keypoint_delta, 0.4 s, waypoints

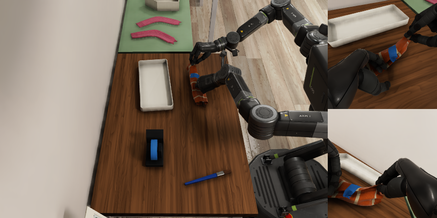R 131 997 1224, -63 74 -26, -73 -67 -14, 0, tips 14 40 125, 23 48 125, 4 46 125, -10 43 56, -22 42 51. L 194 1052 1123, 16 84 52, 99 -17 -4, 30, tips 15 -24 125, 24 -69 125, 7 -68 125, -10 -40 66, -21 -39 60. Base. Camera 1078, -1 74 68, 100 1 0

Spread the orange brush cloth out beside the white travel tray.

R498497503t503523490i497489495m501490494r500500500l500500500 L500502500505499500497501500t500500500m500499501r500500500l500500499 B500500500
